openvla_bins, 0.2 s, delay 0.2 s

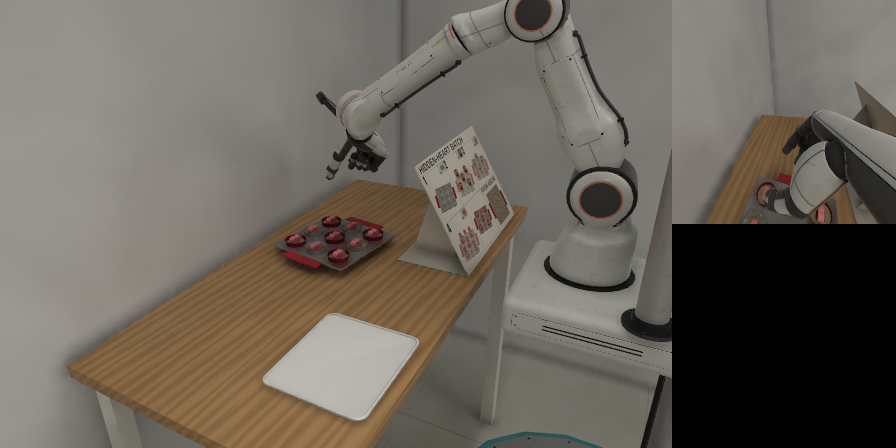R 18 -152 1476, -41 61 68, 64 -35 69, 45, tips 21 21 177, 21 112 178, 9 62 105, -14 57 94, -30 55 85. Base. Camera 1558, -4 -91 -42

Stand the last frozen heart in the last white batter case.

done
